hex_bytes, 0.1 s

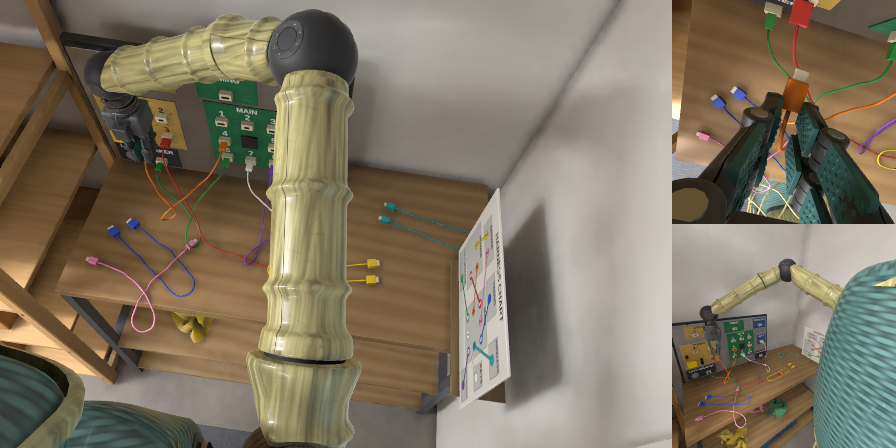R -362 912 730, 2 100 7, 99 -1 -15, 15. Camera 1954, 7 85 52, 100 -8 0

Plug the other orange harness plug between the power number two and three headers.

8CA7F9841800800800FFB
